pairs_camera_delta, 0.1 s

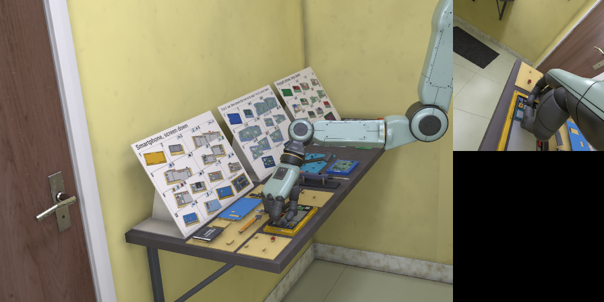R 164 203 1475, 9 95 28, -67 27 -69, 0, tips 22 43 128, 25 68 130, 8 53 77, -13 51 69. Base. Camera 649, -9 -95 -29

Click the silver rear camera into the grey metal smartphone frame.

position x=-7 y=-9 z=-14 rotation rx=-0.1 ry=-1.0 rz=-0.3 grip=+1 thumb thumb_x=+0 thumb_y=+0 thumb_z=+0 index index_x=-1 index_y=+2 index_z=+0 middle middle_x=+0 middle_y=-1 middle_z=+4 ring ring_x=+0 ring_y=-1 ring_z=+4 | base forward=+0 left=+0 turn_left=+0.0
